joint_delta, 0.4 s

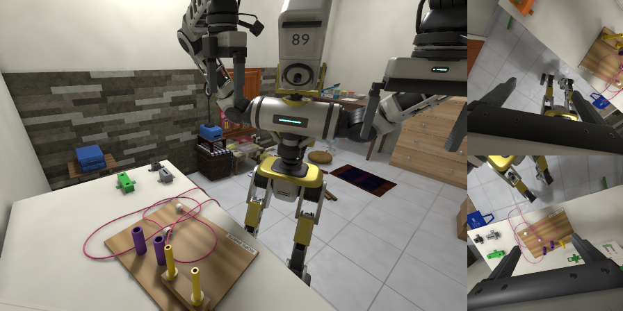R joints 156 25 -119 85 -32 102 -101, 356 -123 450, -2 3 -100, 48 88 2, 100. L joints 154 40 -127 88 -46 103 -143, 396 244 408, 0 0 -100, 0 -100 0, 110. Torso joints 377. Base. Camera 822 120 526, -82 -38 -43, -43 90 2

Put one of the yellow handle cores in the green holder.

R446479465437477473725494 L500499500499500500500500 B500500500
